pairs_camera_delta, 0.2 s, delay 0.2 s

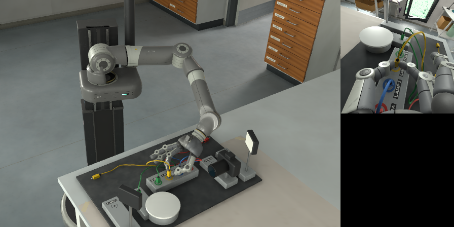R 7 241 1762, -63 75 -22, -75 -50 44, 7, tips 0 -18 175, 30 94 176, 0 13 177, -30 94 176. Base. Camera 1285, 4 -82 -57

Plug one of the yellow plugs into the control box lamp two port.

position x=+0 y=+5 z=+4 rotation rx=+0.0 ry=-0.2 rz=+0.0 grip=-7 thumb thumb_x=+0 thumb_y=+23 thumb_z=-11 index index_x=+0 index_y=-2 index_z=+1 middle middle_x=+0 middle_y=-34 middle_z=-19 ring ring_x=+0 ring_y=-2 ring_z=+1 | base forward=+0 left=+0 turn_left=+0.0
